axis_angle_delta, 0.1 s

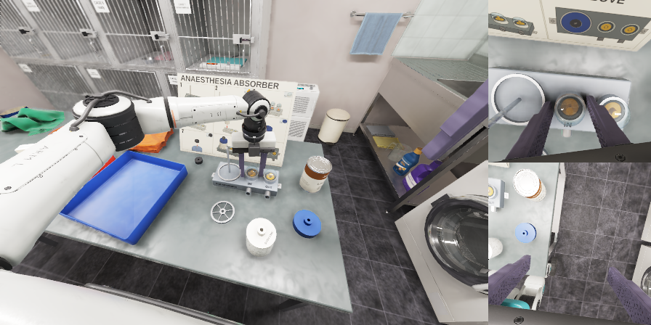R 404 -308 335, 0 0 -100, 0 -100 0, 128. L 540 72 54, 0 0 -100, 24 -97 0, 57. Base. Camera 149 17 506, 69 15 -71, 21 -98 0

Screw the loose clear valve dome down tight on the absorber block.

right position: 0.0 0.0 0.0
left position: 0.0 0.0 0.0; rotation: -0.02 0.00 1.00 27.0
base: 0.0 0.0 0.0
